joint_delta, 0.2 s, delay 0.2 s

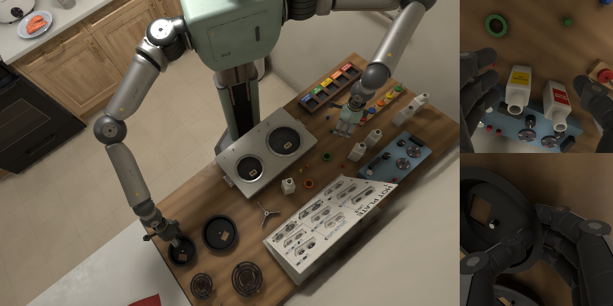R joints 77 51 -122 62 -32 9 -82, 612 -476 27, 27 6 -96, -94 -22 -28, 0, tips 0 -9 143, 23 4 146, 0 7 146, -23 2 146. L joints 95 70 -111 124 -75 -8 101, 393 343 185, 0 0 -100, -75 66 0, 73, tips 0 46 145, 23 -45 147, 0 -45 147, -23 -45 147. Torso joints 917. Base. Camera 826 -130 1204, -41 -1 -91, 26 96 -13

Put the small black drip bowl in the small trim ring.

R512509501515491495500500t500525484i500486493m500485493r500486493 L500500500500500500500501t500500499i500500500m500500500r500500500 B500500500
